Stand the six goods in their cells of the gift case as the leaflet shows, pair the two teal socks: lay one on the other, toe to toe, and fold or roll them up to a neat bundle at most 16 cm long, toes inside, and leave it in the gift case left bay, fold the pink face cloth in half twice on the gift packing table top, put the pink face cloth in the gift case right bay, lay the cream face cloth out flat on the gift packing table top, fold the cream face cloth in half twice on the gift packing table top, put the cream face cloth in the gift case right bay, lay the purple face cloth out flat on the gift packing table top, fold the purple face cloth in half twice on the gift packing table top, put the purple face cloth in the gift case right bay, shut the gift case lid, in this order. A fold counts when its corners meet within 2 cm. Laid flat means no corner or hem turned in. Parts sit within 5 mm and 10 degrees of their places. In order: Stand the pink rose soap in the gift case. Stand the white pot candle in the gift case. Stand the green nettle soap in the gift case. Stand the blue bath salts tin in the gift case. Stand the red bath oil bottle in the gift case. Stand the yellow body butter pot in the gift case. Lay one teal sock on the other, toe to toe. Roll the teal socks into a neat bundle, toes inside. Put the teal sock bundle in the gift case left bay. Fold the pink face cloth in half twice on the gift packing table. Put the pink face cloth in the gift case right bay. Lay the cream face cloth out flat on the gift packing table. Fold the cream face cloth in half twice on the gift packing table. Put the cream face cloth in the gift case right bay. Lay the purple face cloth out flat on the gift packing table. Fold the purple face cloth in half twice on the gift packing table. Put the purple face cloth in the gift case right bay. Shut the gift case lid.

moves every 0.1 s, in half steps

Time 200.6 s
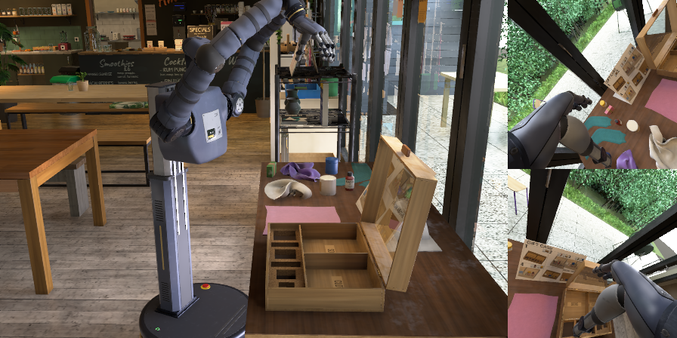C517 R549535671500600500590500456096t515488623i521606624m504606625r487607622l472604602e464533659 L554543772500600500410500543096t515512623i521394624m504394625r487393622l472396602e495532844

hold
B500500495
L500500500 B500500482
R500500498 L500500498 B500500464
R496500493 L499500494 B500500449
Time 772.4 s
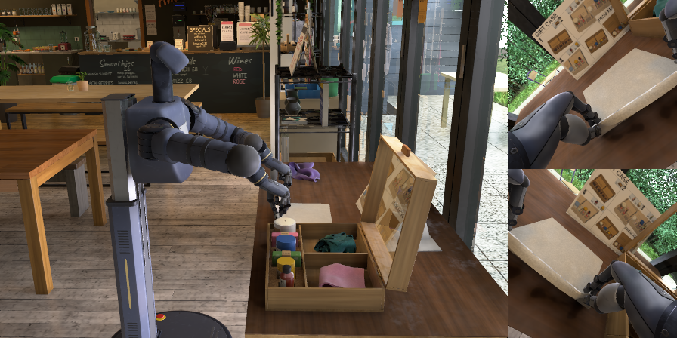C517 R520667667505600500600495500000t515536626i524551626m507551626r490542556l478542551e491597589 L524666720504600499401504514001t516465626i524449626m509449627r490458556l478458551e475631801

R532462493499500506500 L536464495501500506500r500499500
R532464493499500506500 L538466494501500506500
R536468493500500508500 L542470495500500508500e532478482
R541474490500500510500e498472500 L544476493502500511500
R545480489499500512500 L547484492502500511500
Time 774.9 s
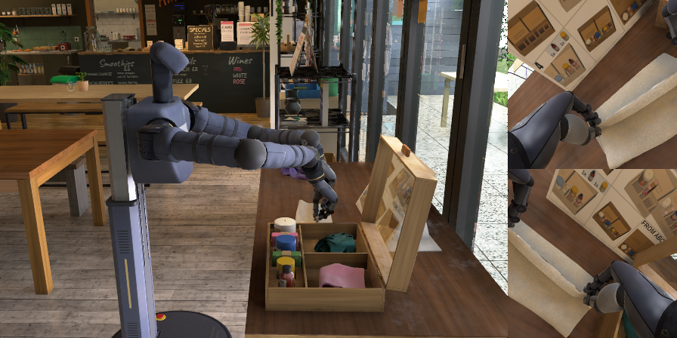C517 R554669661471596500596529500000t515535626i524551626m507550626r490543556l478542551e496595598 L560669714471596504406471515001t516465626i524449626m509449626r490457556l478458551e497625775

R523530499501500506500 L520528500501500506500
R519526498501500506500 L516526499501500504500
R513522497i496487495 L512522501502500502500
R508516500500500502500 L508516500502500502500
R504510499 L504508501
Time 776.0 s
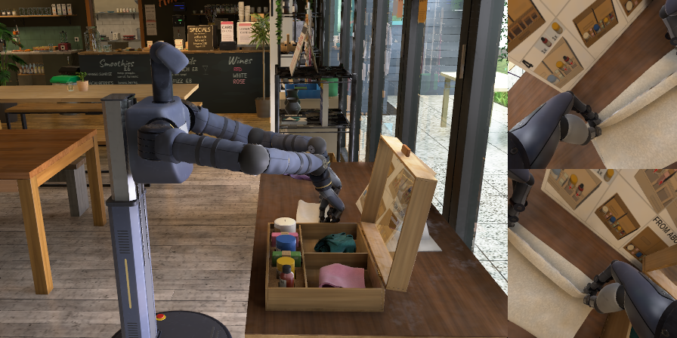C517 R559676661468595500595532500001t515535626i524551626m507551626r490543556l478542551e498600603 L565676714469595505406468515001t516466626i525450626m508449626r490457556l478458551e498626770

R504500499500500490500t500492499i500515501m499515500r500498508 L506500501498500491500t500507498i499485500m498485499r500503507l501502508
R506500499500500490500t500490499i500516499m500515500r500499505l501498507 L506500499498500491500t500510499i500484500m499485499r500502508
R508500500500500492500t500488500i499515498m500511500 L507500497498500491500t500511500i499488499m499487500
R508500502500500492500t500495500i500506499m500504500r500500502 L509500498498500489500t500505500i500495499m500495500r500500502l500500502
R508500500500500492500i500501500r500500502 L508500500500500492500t500501500m500499500r500500501
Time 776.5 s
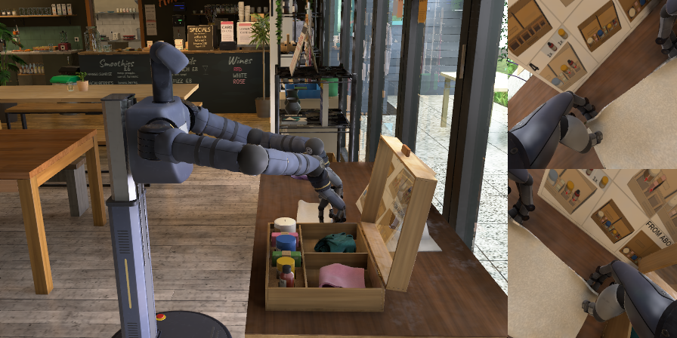C517 R562676660477597500597523500028t515526624i524569625m506568625r490541563l479539559e498600602 L568676714477597503404477515028t515474624i523432625m506431625r490460565l479461559e497627772

R508500500502500492500r500500502e502496500 L508500500499500494500i500501500m500501500r500500501
R508500500501500494500r500500502 L509500498499500494500e499496504
R506498501 L506500499
R506498501r500499501 L504496499
R506492499 L504492499
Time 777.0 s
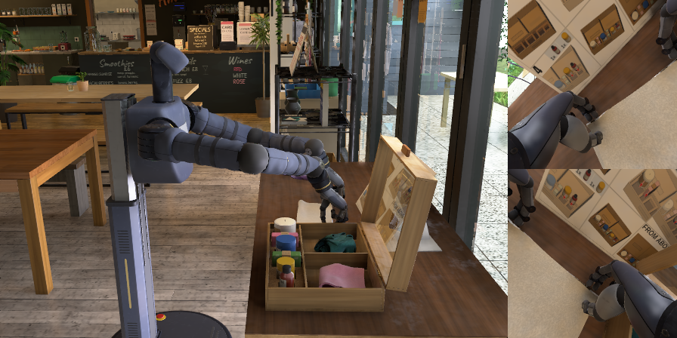C517 R564676661480598500598520500027t515526624i524568625m506568625r490541566l479539559e498599602 L570676714481598503403481515027t515474624i523432625m506432625r490460566l478461560e497627772

R506484499 L506484499
R504472499 L506474499
R504464501 L504464499
R502458500 L502458500
R500456500 L500456500
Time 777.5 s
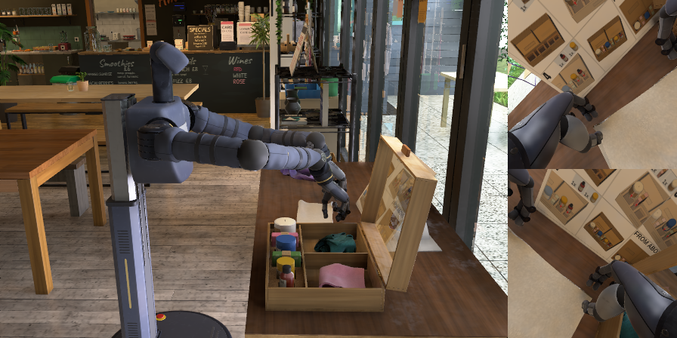C517 R565669660481598500598519500027t515526624i524568625m506568625r490540566l479539559e498596602 L571669714481598503403481515027t515474624i523432625m506432625r490460566l478461560e498624772

R498456500 L496456501
R494460499 L494458501
R494468501 L494468501
R494478501 L496478499
R496490501500500500500 L498490500
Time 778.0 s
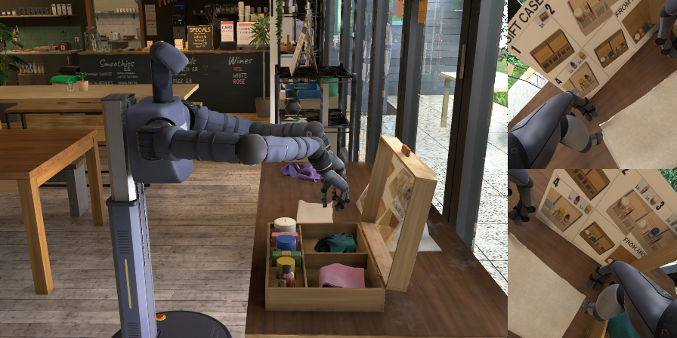C517 R564659660481598500598519500027t515526624i524568625m506568625r490540566l479539559e497592600 L570659714481598503403481515027t515474624i523433625m506432625r490460566l478461560e499620773

hold
hold
L500506500500502500500
L502514500
L504524501500502502500
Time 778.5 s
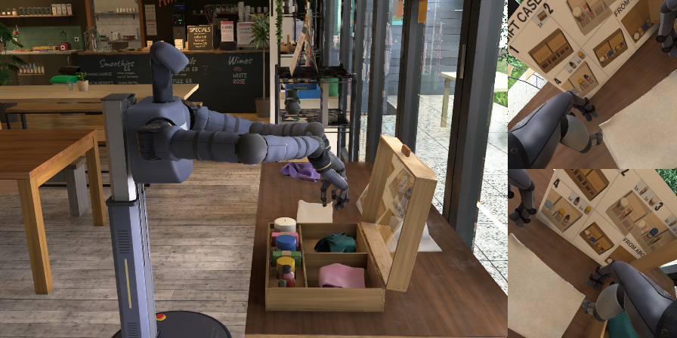C517 R564659660481598500598519500027t515526624i524568625m506568625r490540566l479539559e497592600 L570660714481598503403481516027t515474624i523433625m506432625r490460566l478461560e499620773

L506530499500504502500
L506538499
L507544497500504502500
L506548499502504502500e500510490
L506544499500504500500
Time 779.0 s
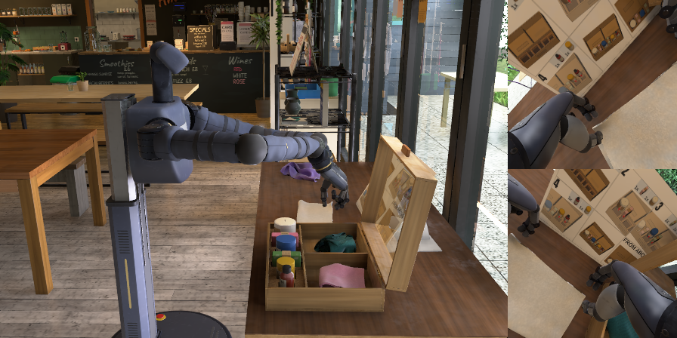C517 R564659661481598500598519500027t515526624i524568625m506568625r490540566l479539559e497592600 L572671714479598504404478519027t515474624i523433625m506432625r490460566l478461560e499624770

L506538501500502500500
L502532500
L500522500
L500514500
hold
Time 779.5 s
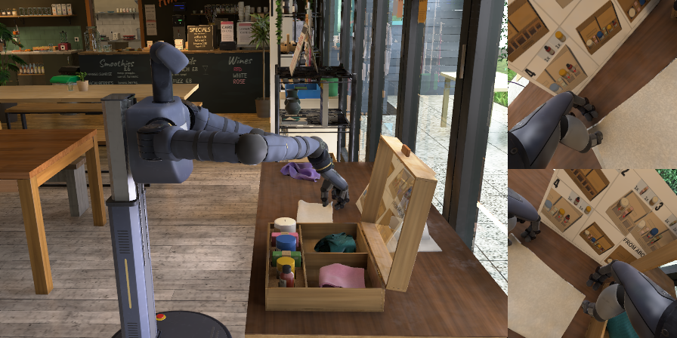C517 R564659661481598500598519500027t515526624i524568625m506568625r490540566l479539559e497592600 L573679714479598505405478520027t515474624i523433625m506432625r490460566l478461560e498627769

hold
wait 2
L498500500501500504500t500497500i500504500m500504500
L494500501502500509500t500496500i500505500
L494498501502500509500t500496500m500504500
L494498501501500506500t500496500i500505500m500504500
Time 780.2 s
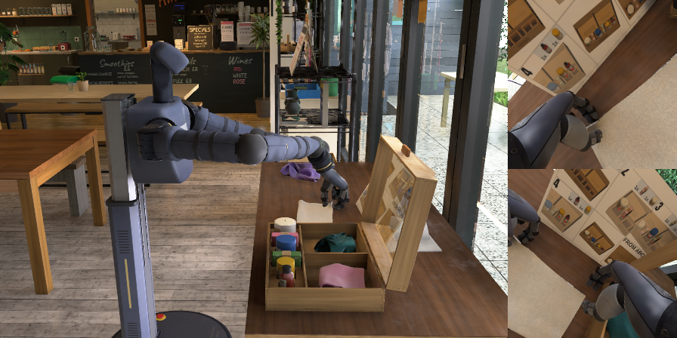C517 R564659660481598500598519500027t515526624i524568625m506568625r490540566l479539559e497592600 L571679714474596506406474520019t515471624i523437625m506436625r490460566l478461560e499626768

L494498501500500500500t500497500i500505500m500504500
L491496502499500494500t500497500i500505500m500504500
L491496504497500485500t500496500i500505500m500504500
L491496502494500478500i500505500m500504500
L493498503495500485500t499496500i500505500m500505500
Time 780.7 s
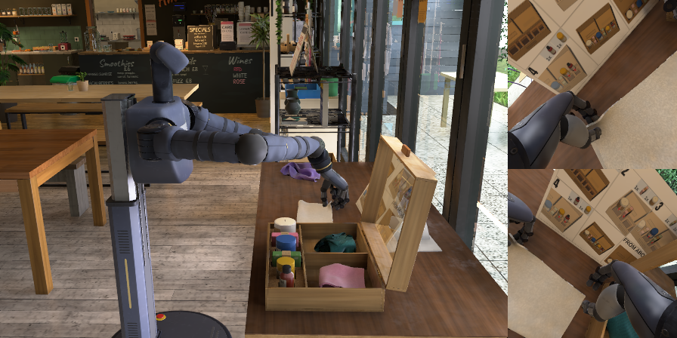C517 R564659660481598500598519500027t515526624i524568625m506568625r490540566l479539559e497592600 L570678714483599504404483520008t516466624i524444626m506442625r490460566l478461560e496628773

L496498501t499496500i500506500m500505500
Lt500496500i500506500m500505500
R500500498 Lt500496500i500506499m500505500
Lt500495500i500506498m500505500
Lt500493500m500506500
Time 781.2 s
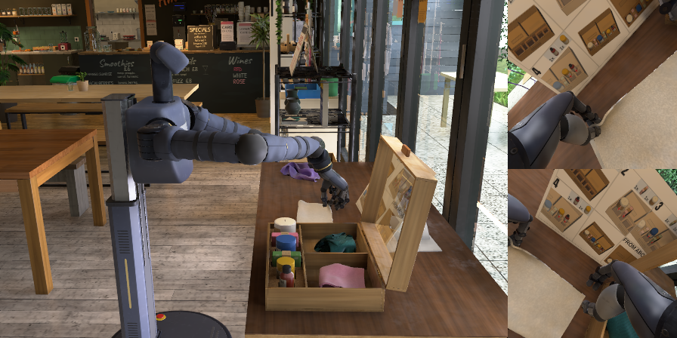C517 R564659660481598500598519500027t515526624i524568625m506568625r490540566l479539559e497592600 L569678714485599503403485520000t515464625i525450626m506448626r490460566l478461560e495629775

Lt500495499i499503499m500502499
Lt501487496i497507498m499506497r500500499l500500499
Lt502479492i496511496m499510494r500500497l501500497
Lt503475490i495513495m499512494
Lr500500497
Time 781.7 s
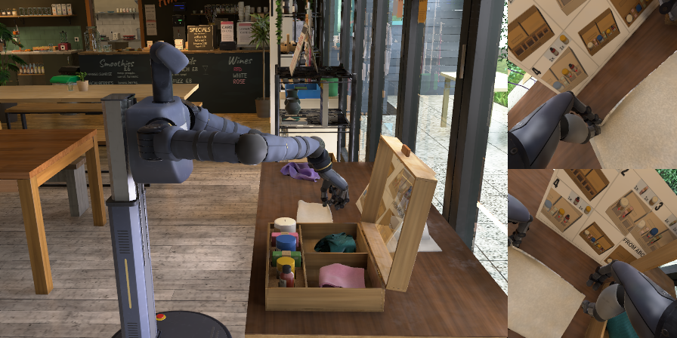C517 R564659660481598500598519500027t515526624i524568625m506568625r490540566l479539559e497592600 L569678714485599503403485520000t515463625i525451625m507450626r490460564l479461557e495629775

L500500500r500500497l501500498
Ll501500498
Lt503475490r500500497l500500498
L498496500r500500497l500500498
L496492501l500500498
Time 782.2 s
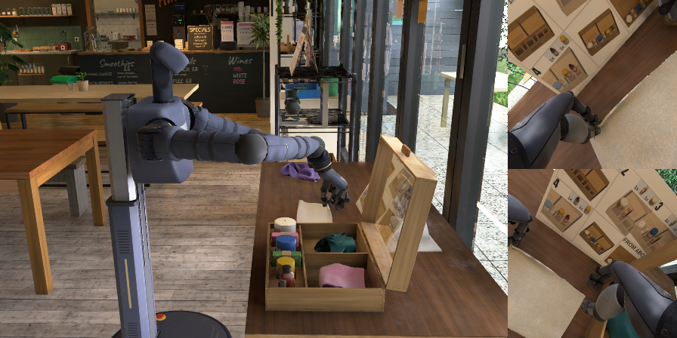C517 R564659660481598500598519500027t515526624i524568625m506568625r490540566l479539559e497592600 L569677714485599503403485521000t515463625i523452625m508450626r490460559l479461554e495629775

L492486500502500500500r500499497l500499498
L487480501502498502500l500499498
L483474503
L479468504499498504500r500499499l500499499
L473468502501498504500l500499499
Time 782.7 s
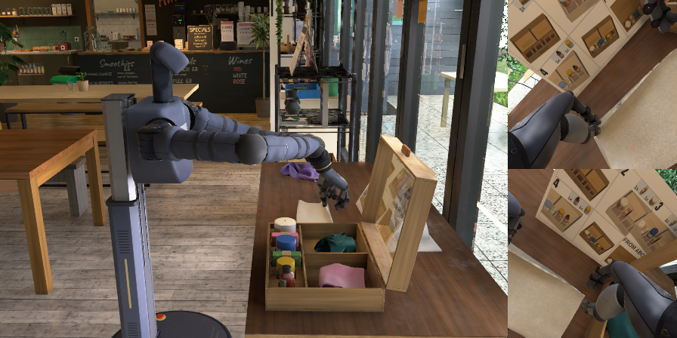C517 R564659660481598500598519500027t515526624i524568625m506568625r490540566l479539559e497592600 L565671715483599503403483519000t515463625i523452625m508450626r490459557l478459552e495627777

L471470502502498502500r500498499
L473472502500498500500
L477476503500498500500e496488518
L483484503
L487490501r499499500
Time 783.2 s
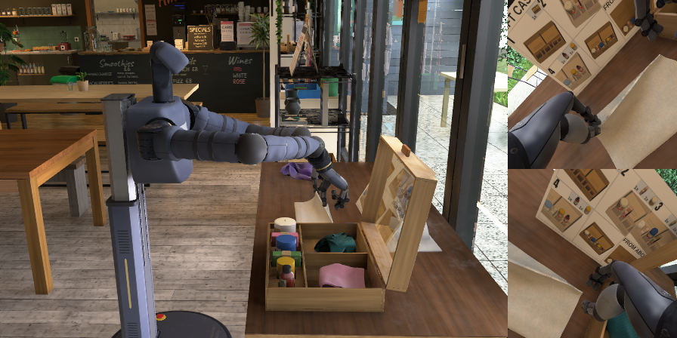C517 R564659660481598500598519500027t515526624i524568625m506568625r490540566l479539559e497592600 L559665715483599503403483517000t514463625i523452625m508450626r490458556l478459551e494624781

L492494498
hold
hold
hold
R502506502
R503512503500498498500e505500507
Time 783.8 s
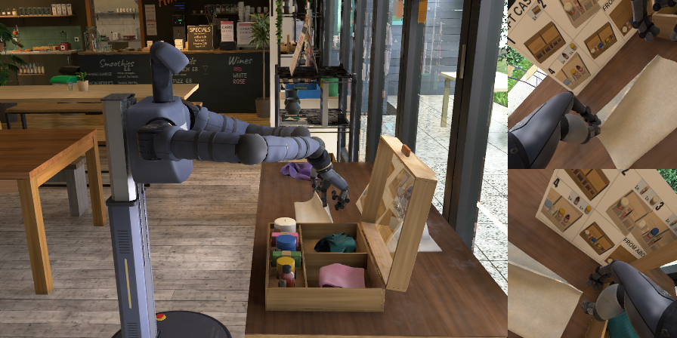C517 R564660661481598500598519500027t515526624i524568625m506568625r490540566l479539559e497592600 L558664715483598503403483518000t514463625i523452625m508450626r490457556l478459551e494624782

R503522505500496498500
R505530505500496498500
R507540508500496498500
R510542508501494496500
R509544508499494496500
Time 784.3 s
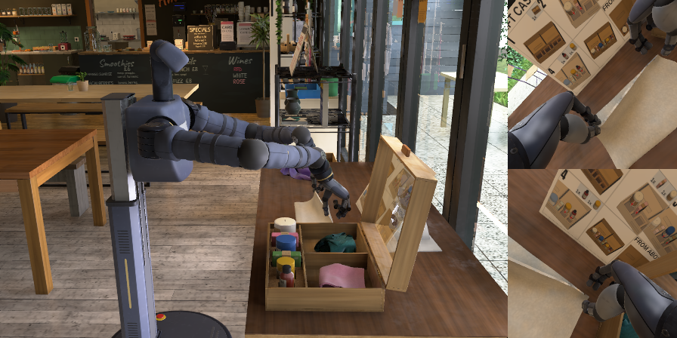C517 R566669662483599499598517505027t515526624i524568625m506568625r490540566l479539559e498596602 L558664715483598503403483518000t514463625i523452625m508450626r490457556l478459551e493624782

R507542508498496498500
R503538505500498498500
R502532500500498498500
R500522500
R498514500
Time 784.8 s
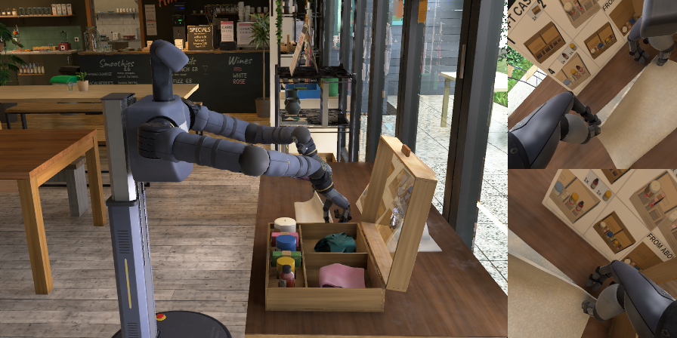C517 R567678663484599499598516507027t515526624i524568625m506568625r490540566l479539559e498602604 L558664715483598503403483518000t514463625i523452625m508450626r490457556l478459551e493624782

hold
hold
R500500500
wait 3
R498498502499500504500t500505500i500495500m500496500
R496498501501500506500
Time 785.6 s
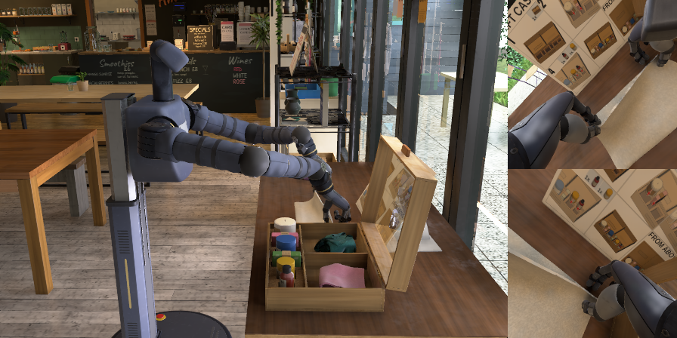C517 R567678663483599499598517507025t515526624i524567625m506567625r490540566l479539559e498602605 L558664715483598503403483518000t514463625i523452625m508450626r490457556l478459551e493624782

R494498499501500506500t500505500i500495500m500495500
R492500498t500504500i500495500m500495500
R492498498500500498500t500504500i500495500m500495500
R492496500500500492500t500504500i500495500m500495500
R492496500501500486500t499505500i500494500m500495500
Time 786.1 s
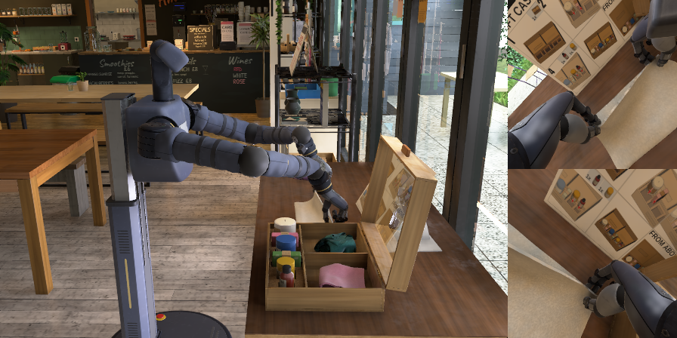C517 R565678663483599499598517507010t516534624i524559626m506559625r490540566l479539559e498602603 L558664715483598503403483518000t514463625i523452625m508450626r490457556l478459551e493624782

R490496498501500484500t499505500i500495500m500495500
R492498498500500490500t500505500i500494500m500495500
R498500500t500505500i500494500m500495500
Rt500506500i499494499m500495500
R500500502500500500500t500508499i499493498m500494499
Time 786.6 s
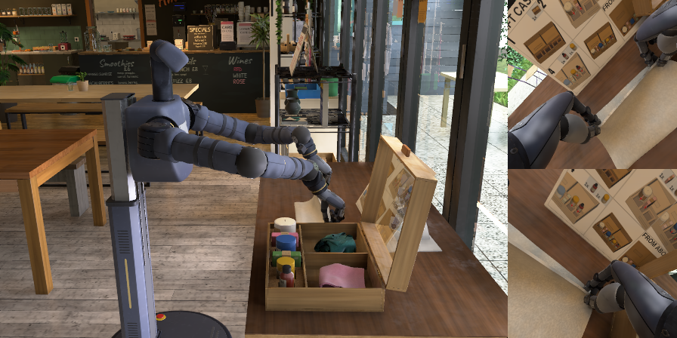C517 R564677663491600499599509507002t515537626i525552626m506554626r490540566l479539559e497602600 L558664715483598503403483518000t514463625i523452625m508450626r490457556l478459551e493624782

Rt500504499m500493499
Rt500510497i498495498m500495497
Rt501518494i497491497m499492495r500501498l500501498
R500500500t502526490i496489495m498489493r500500497l501500497
Rt502527490i496487495m498488493
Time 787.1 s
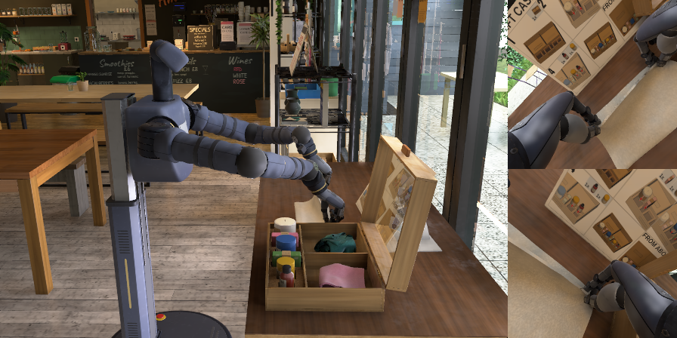C517 R564677663491600499599509507000t515537626i525552626m507553626r490540565l479539558e497602600 L558664715483598503403483518000t514463625i523452625m508450626r490457556l478459551e493624782

Rr500500497l501501497
Rr500500497l501501497
hold
Rr500500497l500500498
R500498500l500500498
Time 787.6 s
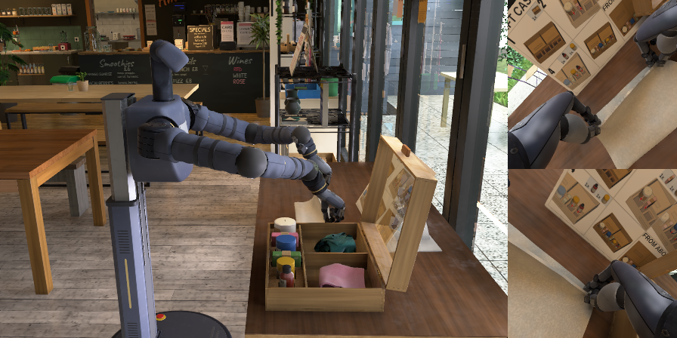C517 R564677663491600499599509507000t515538626i525551626m504553626r490540560l479540554e497602600 L558664715483598503403483518000t514463625i523452625m508450626r490457556l478459551e493624782

R498494500500502502500r500501497
R494486499501502506500l500501498
R488478497500502508500r500501498
R485472495500502510500r500501498
R479466493498504508500l500501499
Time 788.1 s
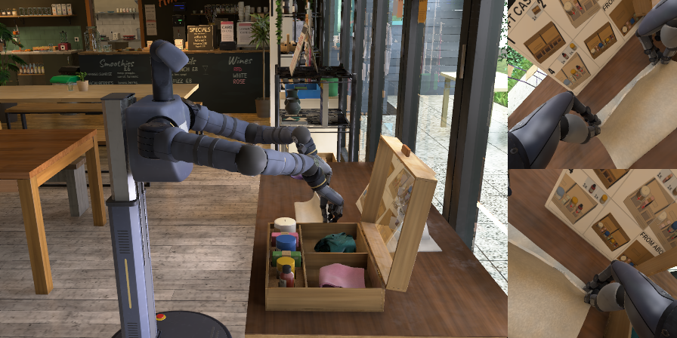C517 R561673663485599500599515506000t515538626i525551626m504553626r490541557l479541551e496599599 L558664715483598503403483518000t514463625i523452625m508450626r490457556l478459551e493624782

R475464491499504506500r499501499e497470487
R475468493499504504500r499502499e492474482
R479474493500504502500e493482484
R484484497 L500500500
R491492496
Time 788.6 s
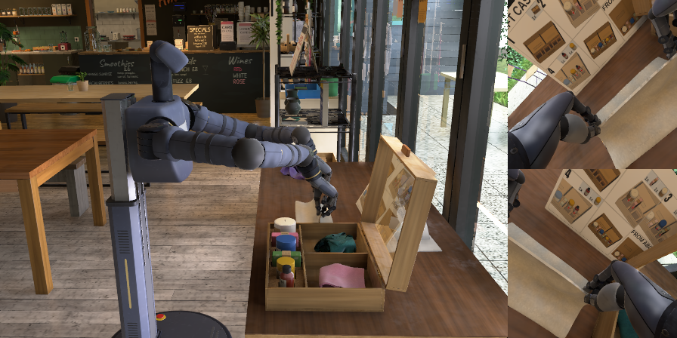C517 R555666661483598500598517502000t515538626i525551626m504553626r490543556l478542550e495594595 L558665715483598503403483518000t514463625i523452625m508450626r490457556l478459551e494624782

hold
hold
hold
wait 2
R504504501 L504504501
R506506499 L508508500
